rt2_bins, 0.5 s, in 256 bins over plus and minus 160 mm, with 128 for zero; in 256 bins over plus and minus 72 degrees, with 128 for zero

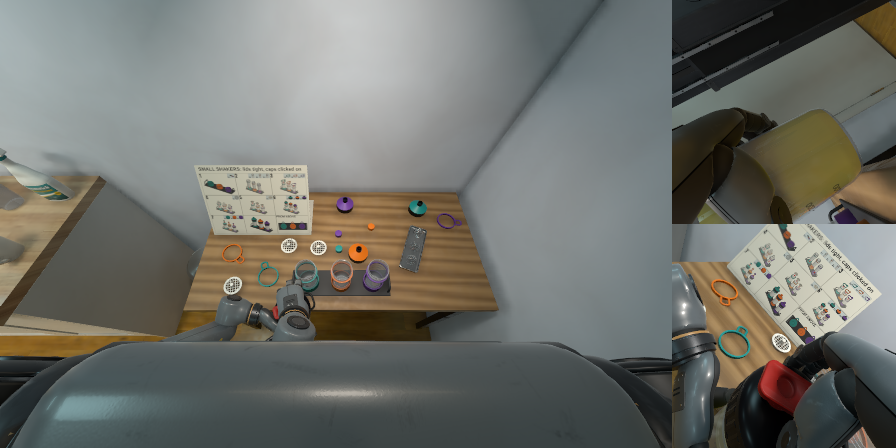R 252 124 996, 0 -1 -100, 96 29 0, 95, tips 16 -18 120, 28 93 126, 6 94 126, -17 93 121. L 254 106 877, 47 -84 -27, 88 47 6, 96, tips 17 21 117, 30 -114 119, 6 -115 120, -19 -115 116. Base. Head 0 58. Camera 120 0 1656, 53 0 -85, 0 -100 0

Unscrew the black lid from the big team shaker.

0 128 128 128 128 128 128 41 128 128 128 128 128 128 128 128 128 128 128 128 129 126 128 128 128 128 0 128 128 128 128 128 128 128 128 128 128 128 128 128 128 128 128 128
